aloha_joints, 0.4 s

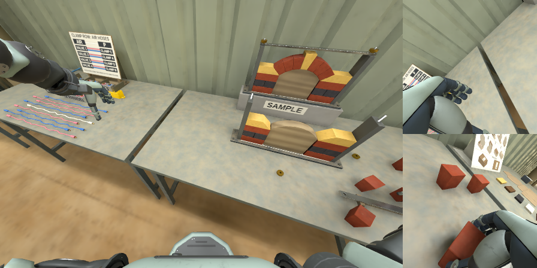R joints 117 66 -37 41 -10 -20 33, 315 -841 42, 24 1 -97, 4 -100 0, 54, tips 13 7 105, 18 73 106, 3 73 105, -11 72 102. L joints 170 43 29 102 56 -24 -41, 493 319 332, 0 1 -100, -100 1 0, 74, tips 13 4 105, 18 -83 106, 3 -83 106, -10 -83 102. Torso joints 724. Base. Head 0 48. Camera 132 -2 606, 67 0 -74, 0 -100 0
[2.968, 0.755, 0.503, 1.781, 0.980, -0.413, -0.720, 0.92, 0.013, 0.004, 0.105, 0.018, -0.083, 0.106, 0.003, -0.083, 0.106, -0.010, -0.083, 0.102, 2.039, 1.144, -0.642, 0.717, -0.175, -0.346, 0.579, 0.67, 0.013, 0.007, 0.105, 0.018, 0.073, 0.106, 0.003, 0.073, 0.105, -0.011, 0.072, 0.102, 0.724, 0.000, 0.000, 0.000, -0.001, 0.837]

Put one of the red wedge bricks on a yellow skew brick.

[2.969, 0.758, 0.502, 1.781, 0.981, -0.413, -0.721, 0.92, 0.013, 0.004, 0.105, 0.018, -0.084, 0.106, 0.003, -0.082, 0.106, -0.010, -0.083, 0.102, 2.103, 1.127, -0.698, 0.753, -0.173, -0.342, 0.575, 0.47, 0.015, 0.041, 0.096, 0.017, 0.052, 0.103, 0.003, 0.061, 0.103, -0.011, 0.067, 0.101, 0.724, 0.000, 0.000, 0.000, -0.001, 0.836]
